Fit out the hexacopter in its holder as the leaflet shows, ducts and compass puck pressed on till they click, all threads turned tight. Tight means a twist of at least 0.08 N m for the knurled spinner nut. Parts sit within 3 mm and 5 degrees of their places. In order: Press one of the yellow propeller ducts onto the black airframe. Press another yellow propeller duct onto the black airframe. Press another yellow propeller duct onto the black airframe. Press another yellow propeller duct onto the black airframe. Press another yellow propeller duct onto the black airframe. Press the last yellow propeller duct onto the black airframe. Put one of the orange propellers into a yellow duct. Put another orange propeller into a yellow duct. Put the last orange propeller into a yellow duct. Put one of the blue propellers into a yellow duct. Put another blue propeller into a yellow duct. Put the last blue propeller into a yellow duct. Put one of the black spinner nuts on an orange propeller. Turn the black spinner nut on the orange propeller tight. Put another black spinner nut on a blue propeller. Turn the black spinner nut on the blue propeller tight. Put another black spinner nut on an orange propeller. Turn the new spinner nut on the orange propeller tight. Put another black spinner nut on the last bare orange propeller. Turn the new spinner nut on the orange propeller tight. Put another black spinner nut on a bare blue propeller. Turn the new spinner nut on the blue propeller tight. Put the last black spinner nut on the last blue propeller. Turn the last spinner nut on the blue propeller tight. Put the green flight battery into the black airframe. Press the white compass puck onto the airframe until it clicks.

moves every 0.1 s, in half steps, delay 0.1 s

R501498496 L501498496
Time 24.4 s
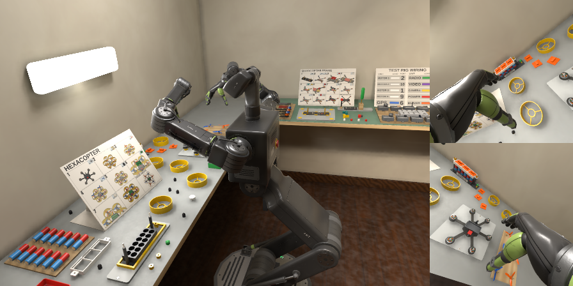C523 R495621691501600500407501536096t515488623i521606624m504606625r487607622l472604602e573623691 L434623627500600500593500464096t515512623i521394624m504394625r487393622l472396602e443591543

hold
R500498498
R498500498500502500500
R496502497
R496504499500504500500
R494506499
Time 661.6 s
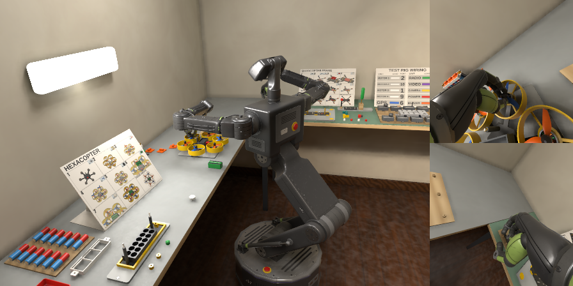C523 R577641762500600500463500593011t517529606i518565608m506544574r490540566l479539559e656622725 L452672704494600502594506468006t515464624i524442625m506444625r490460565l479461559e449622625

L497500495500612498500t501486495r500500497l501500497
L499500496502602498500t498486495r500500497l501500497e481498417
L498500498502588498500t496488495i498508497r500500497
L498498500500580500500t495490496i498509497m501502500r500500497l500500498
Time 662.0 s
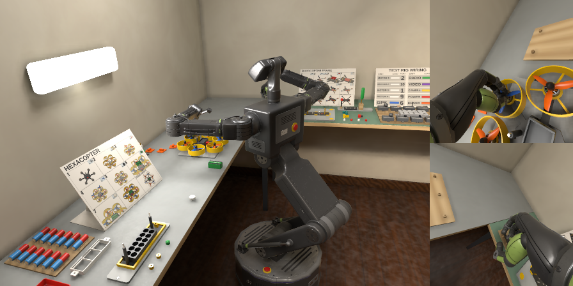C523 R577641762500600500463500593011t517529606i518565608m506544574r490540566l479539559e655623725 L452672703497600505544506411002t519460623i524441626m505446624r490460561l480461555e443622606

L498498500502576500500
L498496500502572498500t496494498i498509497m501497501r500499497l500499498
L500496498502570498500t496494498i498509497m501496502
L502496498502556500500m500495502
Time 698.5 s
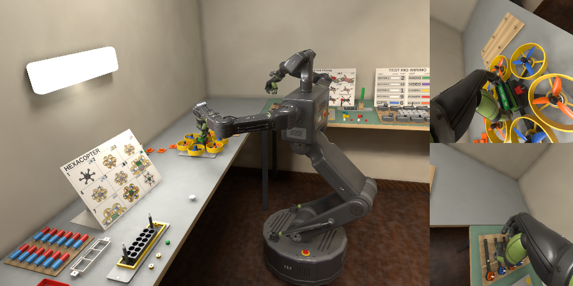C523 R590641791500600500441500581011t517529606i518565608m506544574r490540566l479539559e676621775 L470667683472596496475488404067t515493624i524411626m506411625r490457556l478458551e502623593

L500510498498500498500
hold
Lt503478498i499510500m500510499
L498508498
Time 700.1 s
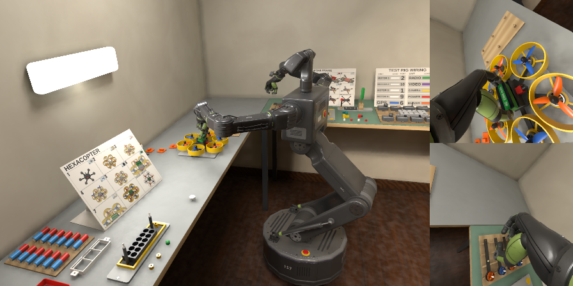C523 R590641791500600500441500581011t517529606i518565608m506544574r490540566l479539559e676621775 L469667683470595495476487404067t516493624i524411626m506412625r490457556l478458551e502622593

L500510498
L500512498
hold
L498512498
hold
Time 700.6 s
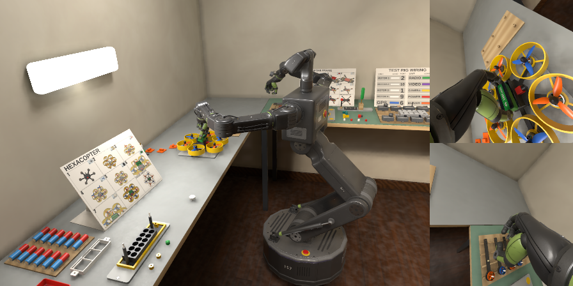C523 R591641791500600500441500581011t517529606i518565608m506544574r490540566l479539559e676621775 L470667683470595495476488404067t515494624i523412626m506412625r490457556l478458551e502622593

hold
L498502498
L498492498
L498492498t501478498
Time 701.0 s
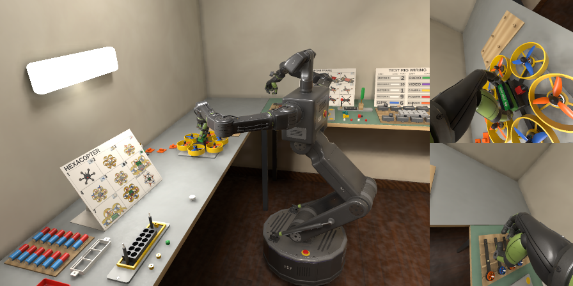C523 R590641791500600500441500581011t517529606i518565608m506544574r490540566l479539559e676621775 L470666683470595495476487404067t516493624i523412626m506412625r490457556l478458551e502622593

hold
hold
hold
hold
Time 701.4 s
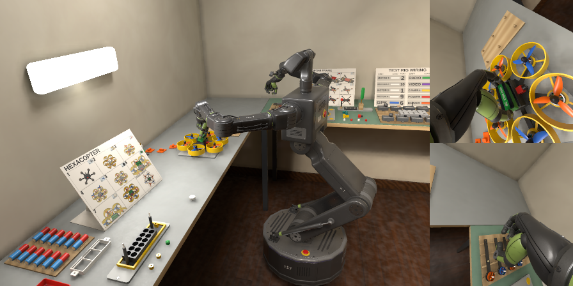C523 R590641791500600500441500581011t517529606i518565608m506544574r490540566l479539559e676621775 L469666683470595495476487404067t516493624i523412626m506412625r490457556l478458551e502622593

L503496496502502500500
L503498496504502501500
L503502496
L500504498
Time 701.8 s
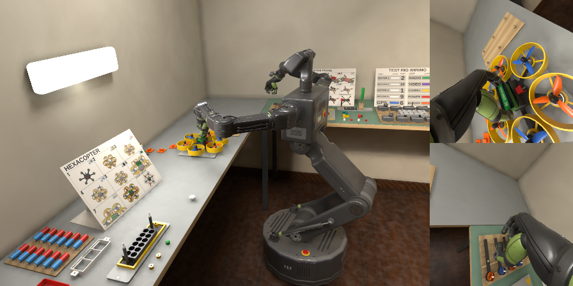C523 R590641791500600500441500581011t517529606i518565608m506544574r490540566l479539559e676621775 L469666683470595497475489404067t516493624i523412626m506412625r490457556l478458551e502622592

L500504498t499478498
L500506498
L500508498
L500510498
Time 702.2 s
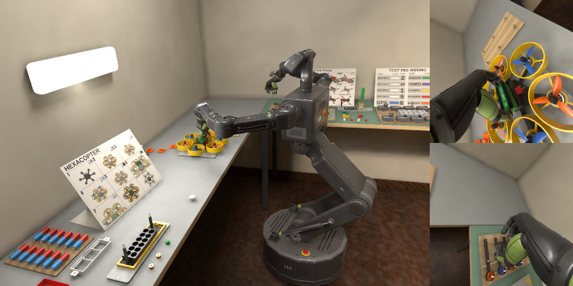C523 R590641791500600500441500581011t517529606i518565608m506544574r490540566l479539559e676621775 L470667683470595497475489404067t514493624i523412626m506411625r490457556l478458551e502622592

hold
hold
L498498498
L498490498t503478498
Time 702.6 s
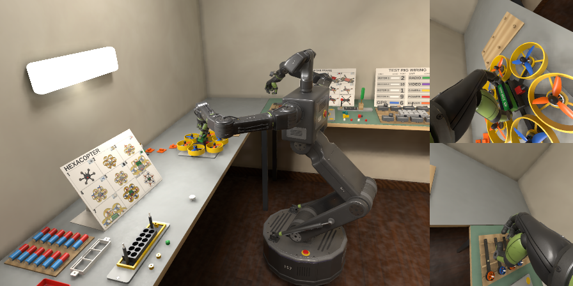C523 R590641791500600500441500581011t517529606i518565608m506544574r490540566l479539559e676621775 L470667683470595497475489404067t514493624i523412626m506411625r490457556l478458551e502622592

L498490498
hold
hold
L502494498
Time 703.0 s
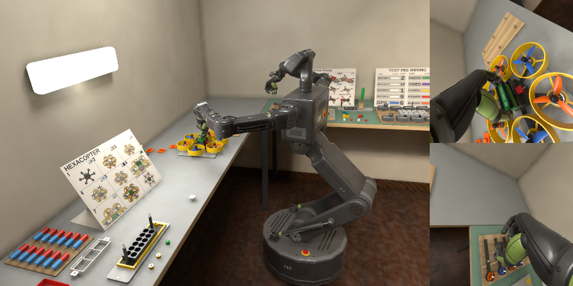C523 R590641791500600500441500581011t517529606i518565608m506544574r490540566l479539559e676621775 L469666683470595497475489404067t516493624i524411626m506411625r490457556l478458551e502622592

hold
hold
L502500498500498502500
L502502498499498504500
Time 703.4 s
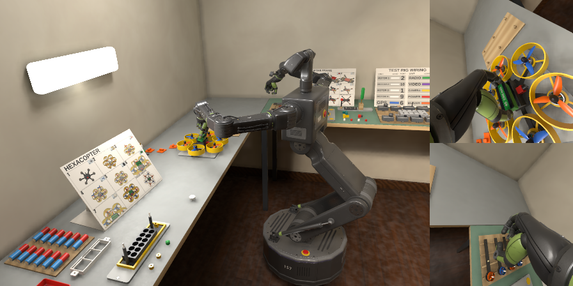C523 R590641791500600500441500581011t517529606i518565608m506544574r490540566l479539559e676621775 L469666683469595496476488404067t516493624i524411626m506411625r490457556l478458551e502622592

L502502498
L502502498
L500504498
L500506498
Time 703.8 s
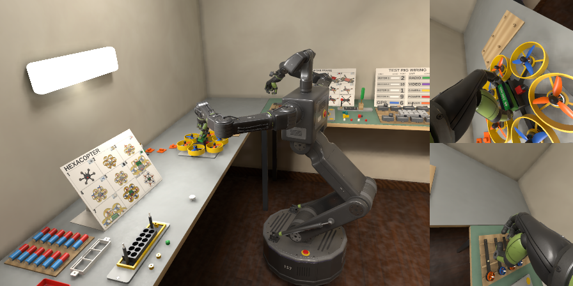C523 R590641791500600500441500581011t517529606i518565608m506544574r490540566l479539559e676621775 L470667683468595496476488404067t516493624i524411626m506411625r490457556l478458551e502622592

L500508498
L500510498
hold
hold
L500498498
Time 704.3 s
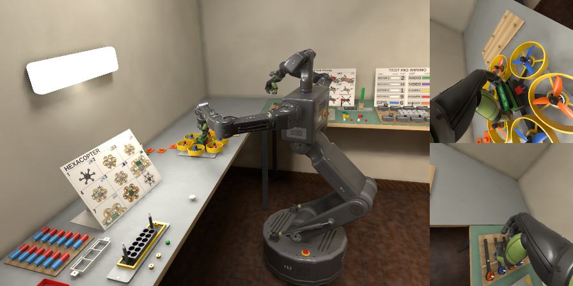C523 R591641791500600500441500581011t517529606i518565608m506544574r490540566l479539559e676621775 L470667683468595496476488404067t515493624i523412626m506412625r490457556l478458551e502622592

L501490496
L500490498
L500492498
hold
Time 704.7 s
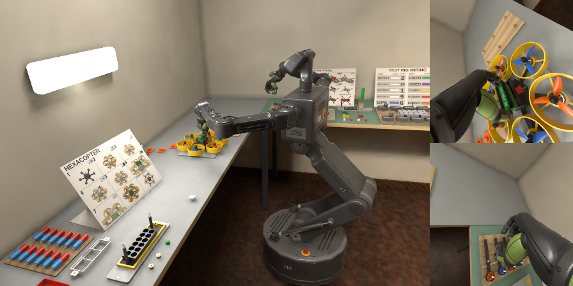C523 R590641791500600500441500581011t517529606i518565608m506544574r490540566l479539559e676621775 L470666683468595496476488404067t516493624i523412626m506411625r490457556l478458551e502622592

hold
L500496498502500500500
L501498496504500501500
L503502496
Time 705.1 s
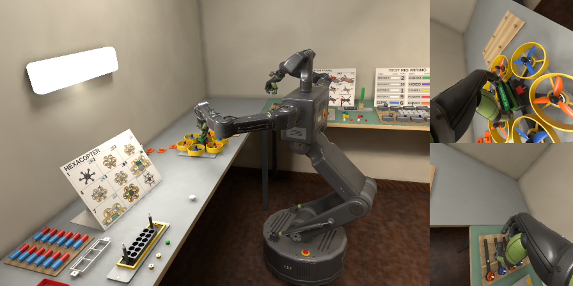C523 R590641791500600500441500581011t517529606i518565608m506544574r490540566l479539559e676621775 L469666683468595497476489404067t516493624i523412626m506411625r490457556l478458551e502622591

L502504498t500478498
L502504498
L500504498e500496502
L500506498e500498502
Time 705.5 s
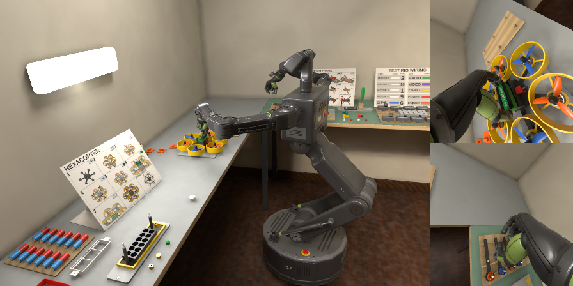C523 R590641791500600500441500581011t517529606i518565608m506544574r490540566l479539559e676621775 L470667683468595498476489403067t514493624i523412626m506411625r490457556l478458551e503623591

L500508498
hold
hold
hold
L500498498
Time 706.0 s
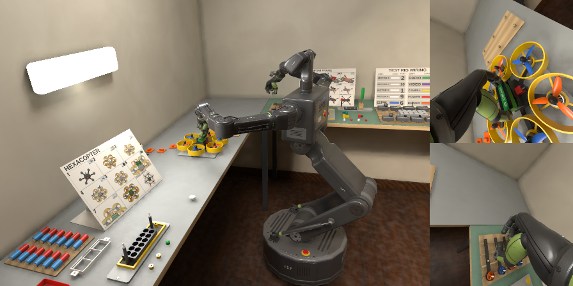C523 R591641791500600500441500581011t517529606i518565608m506544574r490540566l479539559e676622775 L470667683468595498476489403067t514493624i523412626m506411625r490457556l478458551e503622591

L500488498t503478498
L500488498
hold
hold
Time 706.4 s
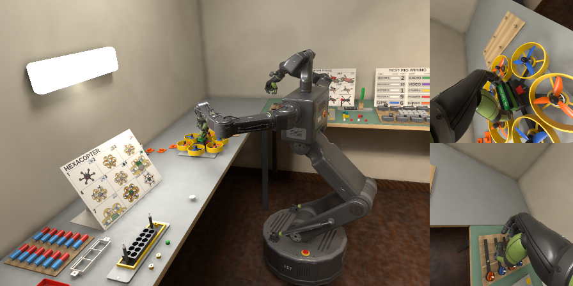C523 R590641791500600500441500581011t517529606i518565608m506544574r490540566l479539559e676622775 L470666683468595497476489404067t515493624i524411626m506411625r490457556l478458551e502622591

hold
L500498498
L500502498498498502500
L502504498
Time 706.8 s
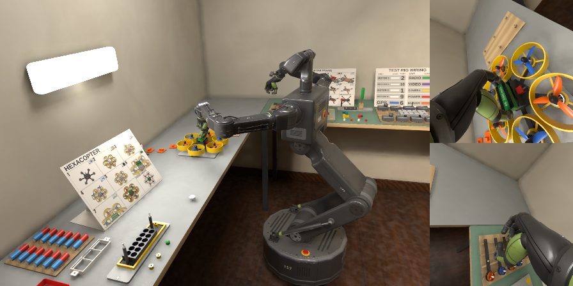C523 R590641791500600500441500581011t517529606i518565608m506544574r490540566l479539559e676622775 L469666682468595497476489403067t515493624i524411626m506411625r490457556l478458551e503622591

L502502500
L502502498
L500504498
L500506498
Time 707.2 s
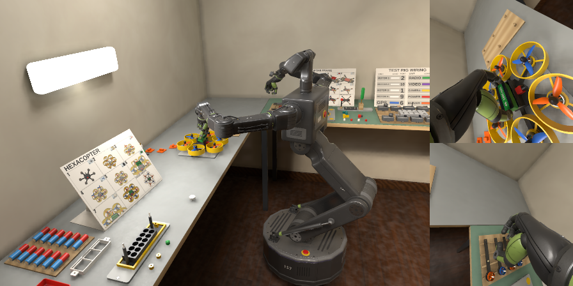C523 R590641791500600500441500581011t517529606i518565608m506544574r490540566l479539559e676622775 L470667683467594496477488403067t515493624i524411626m506411625r490457556l478458551e502622591

L500508498
hold
L501508496
hold
hold
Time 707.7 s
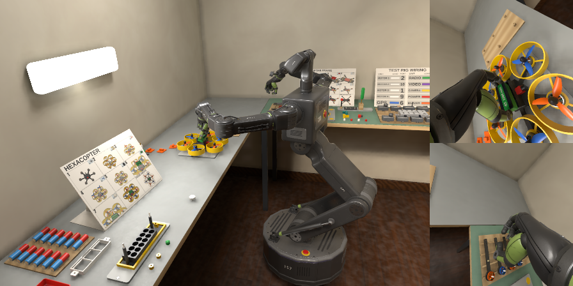C523 R590641791500600500441500581011t517529606i518565608m506544574r490540566l479539559e676622775 L470667683467594496477488403067t514493624i523412626m506411625r490457556l478458551e502622591

L498498498
L498488498
L498488498
hold
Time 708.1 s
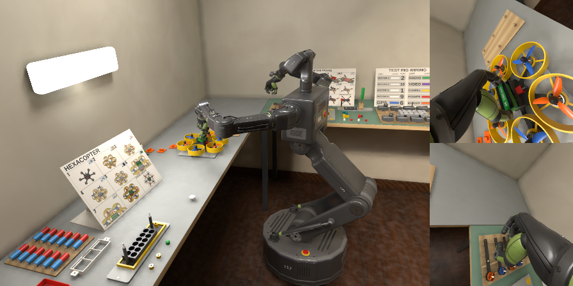C523 R590641791500600500441500581011t517529606i518565608m506544574r490540566l479539559e676622775 L470666683468595496477488403067t515493624i523411626m506411625r490457556l478458551e502622592

hold
L498490498500502488500
L496486499503506474500
L494490501504508468500
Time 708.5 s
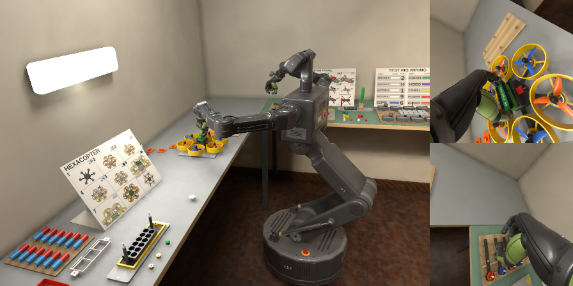C523 R590641791500600500441500581011t517529606i518565608m506544574r490540566l479539559e676622775 L469664683477597497474491404067t516493624i523411626m506411625r490457556l478458551e502622594

L491496502502508468500
L491500502502506468500
L494502501502506468500e493506539
L498500500502504480500
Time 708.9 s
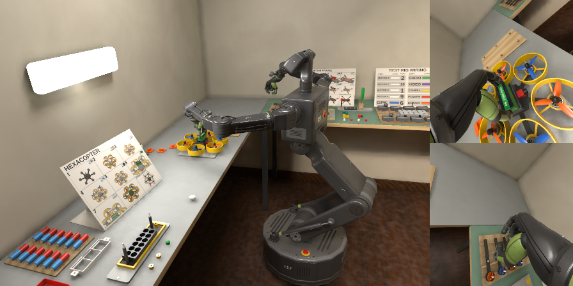C523 R590641791500600500441500581011t517529606i518565608m506544574r490540566l479539559e676622775 L468665683499600500468499405067t516493624i523411626m506411625r490457556l478458551e501624599

hold
hold
L500496498
hold
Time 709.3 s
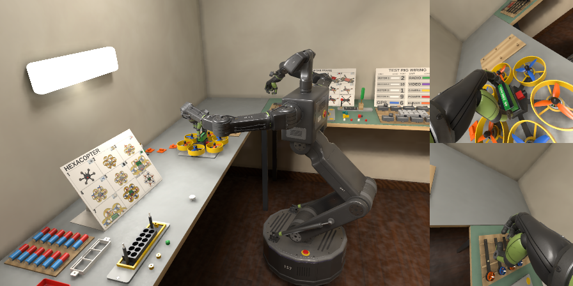C523 R590641791500600500441500581011t517529606i518565608m506544574r490540566l479539559e676621775 L468665684504600500467502406067t516493624i523411626m506411625r490457556l478458551e500624603

hold
L502500498
L502502500500500498500
L502504498
L502504498
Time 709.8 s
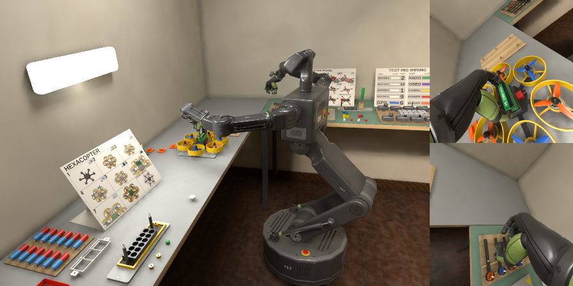C523 R590641791500600500441500581011t517529606i518565608m506544574r490540566l479539559e676621775 L469666684505600500467502406067t516493624i523411626m506411625r490457556l478458551e500625603

L500504498
L500504498
L500504498
L500506498
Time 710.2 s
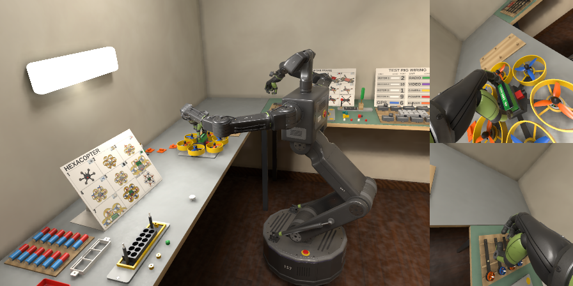C523 R590641791500600500441500581011t517529606i518565608m506544574r490540566l479539559e676621775 L468667684505600500467502406067t515493624i523411626m506411625r490457556l478458551e500625603

hold
hold
hold
L503492496
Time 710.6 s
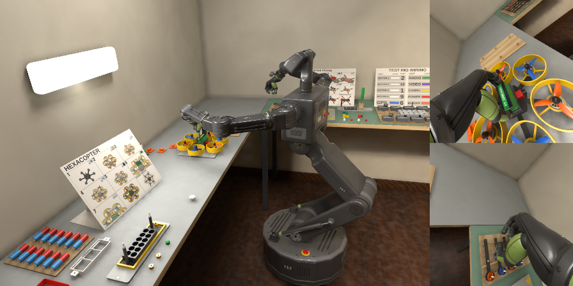C523 R590641791500600500441500581011t517529606i518565608m506544574r490540566l479539559e676621775 L468667684505600500467502406067t515493624i523411626m506411625r490457556l478458551e500626603

L503482496
L502484498
hold
hold
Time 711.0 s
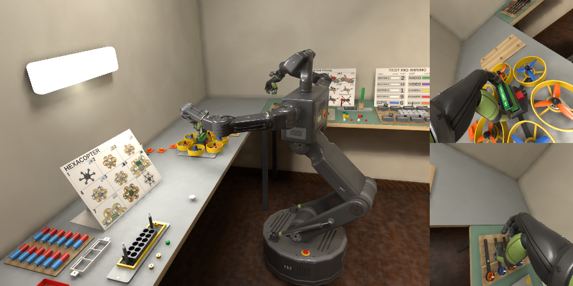C523 R590641791500600500441500581011t517529606i518565608m506544574r490540566l479539559e676621775 L469665684505600500467502406067t515493624i523411626m506411625r490457556l478458551e500625603

hold
L500500498500500502500
L500502498
L500504498502500502500
L500504498
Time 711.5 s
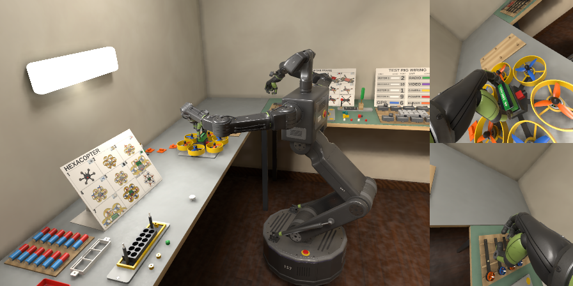C523 R590641791500600500441500581011t517529606i518565608m506544574r490540566l479539559e676621775 L468666684504600500467501406067t515493624i523411626m506411625r490457556l478458551e500625603

L502504498
L502502498
L502504498
L500504498
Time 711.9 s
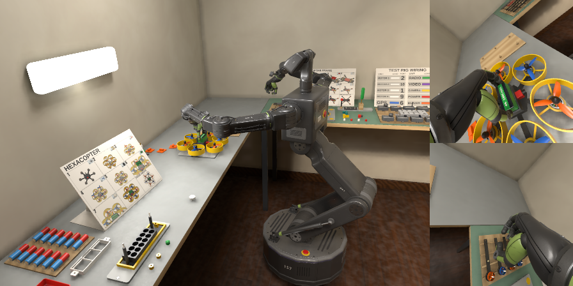C523 R590641791500600500441500581011t517529606i518565608m506544574r490540566l479539559e676621775 L468667684504600501467502406067t515493624i523411626m506411625r490457556l478458551e500626602

hold
hold
hold
L502500498
L502504498
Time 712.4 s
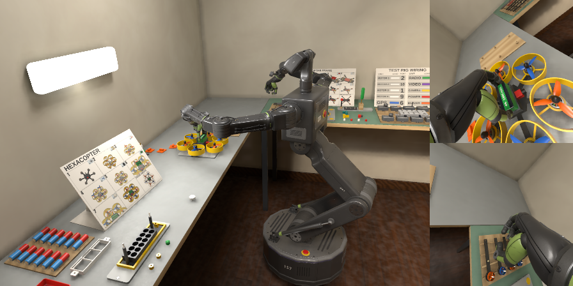C523 R590641791500600500441500581011t517529606i518565608m506544574r490540566l479539559e676621775 L468668684504600501467502406067t515493624i523411626m506411625r490457556l478458551e500626602

L502506498
L500504498
hold
hold
hold
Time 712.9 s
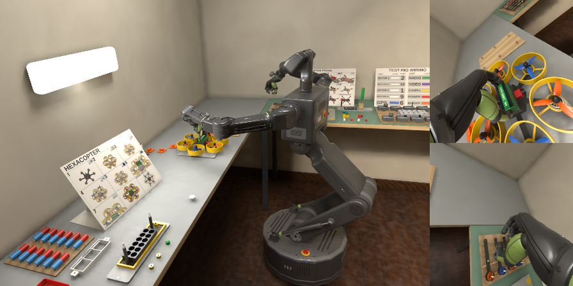C523 R590641791500600500441500581011t517529606i518565608m506544574r490540566l479539559e676621775 L468669684504600501467502406067t516493624i524411626m506411625r490457556l478458551e500627602

L500498498
Lt501484499i499508500m500508499
Lt500495500i500503500m500503500
Lt500501500i500499500m500499500
Lt500503500i500497500m500497500
Lt500504500i500495500m500495500
Lt500513500i500489500m500489500r500502504l501501504
Lt499510500i500494500m500493500r500501503l500501503
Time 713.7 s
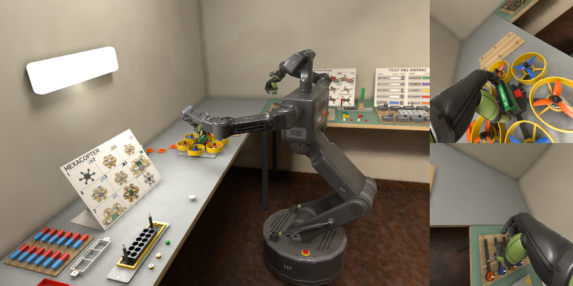C523 R590641791500600500441500581011t517529606i518565608m506544574r490540566l479539559e676621775 L468669684504600501467502406074t516496624i524408626m506408625r490457556l478458551e500627602

Lt500505500m500497500r500502506l501502506
Lr500501504l500500503
Lt500499500r500500504l500500503
Lr500500502l500500502
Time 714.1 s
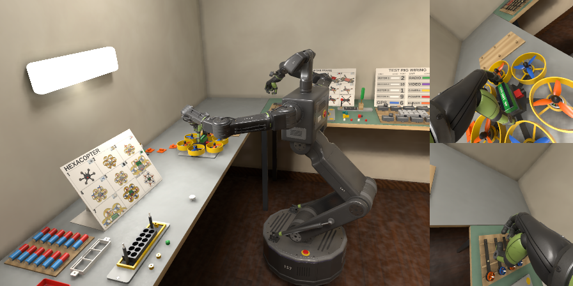C523 R590641791500600500441500581011t517529606i518565608m506544574r490540566l479539559e676621775 L468669684504600501467502406089t515506624i524402626m506401626r490459562l478460557e500627602

Lr500500502
Lr500500502
L502494498t500494500i500505500m500505500r500501502l501501501
L502474498t500488500i500511500m500511500
L501450496500498500500t500488500i500511500m500511500
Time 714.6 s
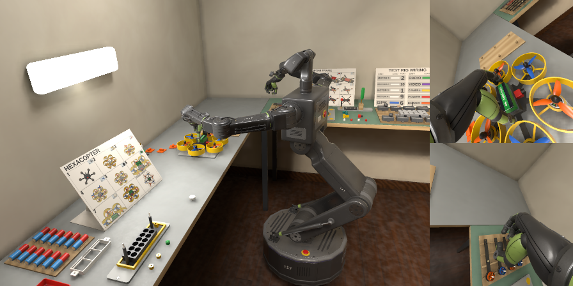C523 R590641791500600500441500581011t517529606i518565608m506544574r490540566l479539559e676621775 L469669684504600501467502406086t515504624i524403626m506402626r490459565l478461559e500627602

Re498500500 L501436484500486500500t499489500i500511500m500512500e503466482
L500432469500474502500t499489500i500511500m500512500
L497446451500468502500t500499500i500500499m500501500
L498462436500464500500t501492499i500503499m500503499r500500499l500500499
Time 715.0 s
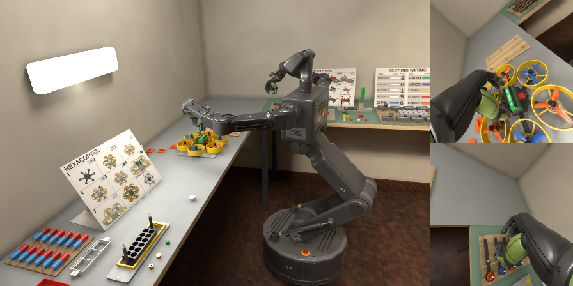C523 R590641791500600500441500581011t517529606i518565608m506544574r490540566l479539559e676621775 L468657681503600501477501403055t515488625i524419626m506418626r490460566l479461559e501620597

L495476428500462500500t500497500i500505500m500505500r500500501l500500501
L496486426500464500500t500496500i500505501m500505500r500500501l500500501
L496492426500464500500t500498500i500501500m500501500
L498496426500462500500t500489499i500504500m500504499r500500498l500499498
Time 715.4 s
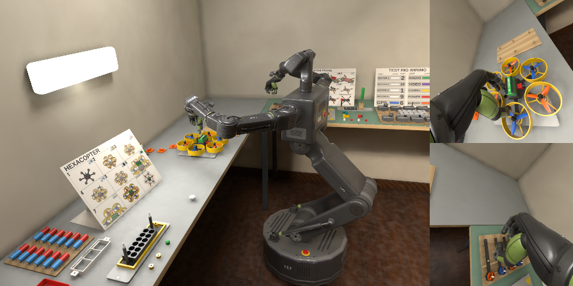C523 R590641791500600500441500581011t517529606i518565608m506544574r490540566l479539559e676621775 L467651664502600502508501400045t515483624i524423626m506423625r490460567l479461560e508619577

L498496424498462500500t500497500i500503500m500503500r500500499l500500499
L498498424498464500500t500491499i500507500m500507499r500500498l501500498
L496498424500464502500t500505500i500499500m500499500r500500501l501500501
L496498426500464502500
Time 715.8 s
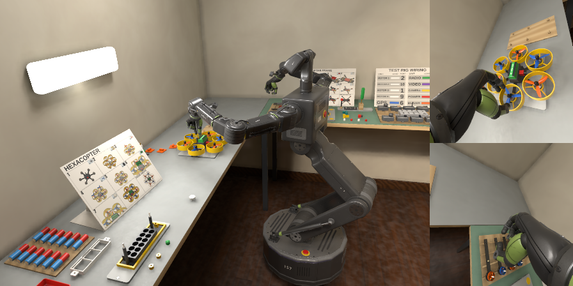C523 R590641791500600500441500581011t517529606i518565608m506544574r490540566l479539559e676621775 L467650650502600501533501406035t515477624i524427625m506427625r490460565l479461558e515620567

L496498426500464500500
L496498426500462500500
L498498426498462500500
L498498426498464500500
